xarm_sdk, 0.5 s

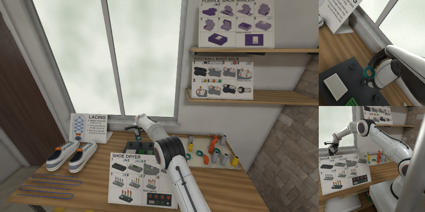R 804 412 135, -1 0 -100, 91 41 0, 48, tips 21 29 177, 34 98 178, 9 99 178, -15 60 80, -31 60 72. Base. Camera 34 165 853, 88 7 -46, 8 -100 0
arm.set_servo_cartesian([804.1, 412.5, 134.8, -179.7, -0.1, 114.2])
arm.set_gripper_position(300)
arm.move_thumb(21.3, 29.2, 176.9)
arm.move_index(33.8, 97.8, 177.9)
arm.move_middle(8.9, 99.3, 178.1)
arm.move_ring(-14.5, 60.1, 79.6)
arm.move_little(-31.3, 59.7, 72.1)
base.move(0.0, 0.0, 0.0)

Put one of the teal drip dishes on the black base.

arm.set_servo_cartesian([777.3, 481.5, 117.8, -180.1, 0.1, 114.0])
arm.set_gripper_position(209)
arm.move_thumb(22.5, 43.4, 174.8)
arm.move_index(32.9, 91.2, 177.1)
arm.move_middle(8.8, 93.4, 176.6)
arm.move_ring(-14.8, 60.5, 79.2)
arm.move_little(-30.8, 59.6, 72.1)
base.move(0.0, -0.2, 0.0)
